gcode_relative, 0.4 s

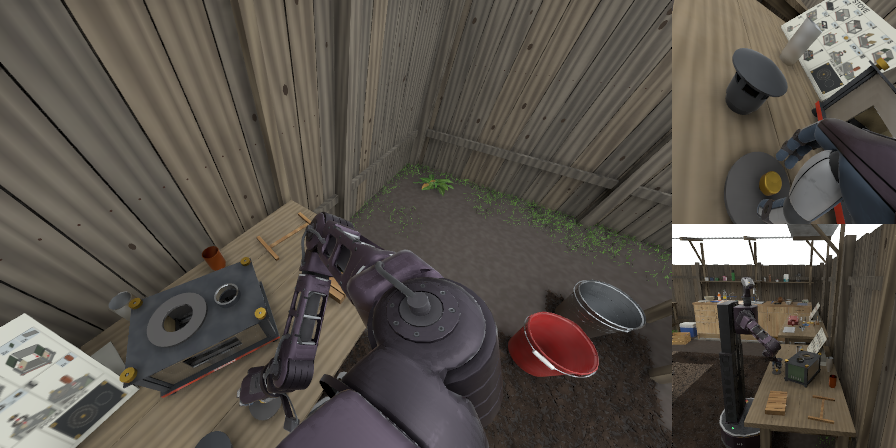R 285 -16 764, 1 0 -100, 72 70 0, 42, tips 13 12 104, 20 66 105, 5 66 106, -8 34 55, -18 33 50. Base. Head -52 46. Camera 100 -66 1434, 43 -55 -72, -79 -62 0

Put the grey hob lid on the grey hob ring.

G91 G1 X-0.6 Y0.2 Z-9.4 A0.0 B0.0 C0.0 S41.6
